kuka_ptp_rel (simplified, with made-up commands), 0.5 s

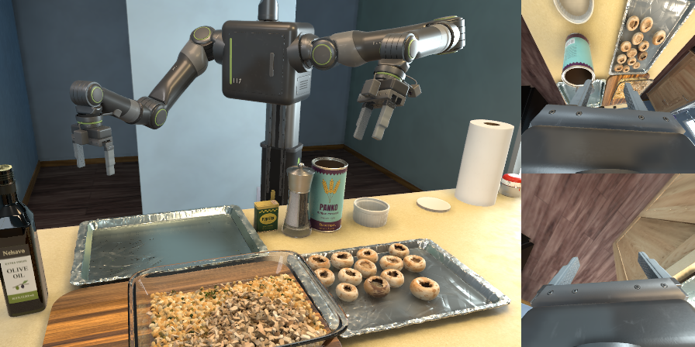R joints 48 11 68 13 -115 8, 641 -235 991, 0 0 -100, 0 100 0, 110. L joints -3 101 109 96 -54 -24, 484 490 1163, 48 -10 -87, 61 75 25, 59. Torso joints 808. Camera 1388 696 1390, -83 -44 -35, -48 88 3

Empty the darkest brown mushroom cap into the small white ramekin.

R: PTP_REL {A1 0.01, A2 0.11, A3 -0.03, A4 0.13, A5 0.01, A6 -0.02}
L: PTP_REL {A1 9.70, A2 -19.84, A3 -12.96, A4 -17.57, A5 -1.85, A6 -34.31}
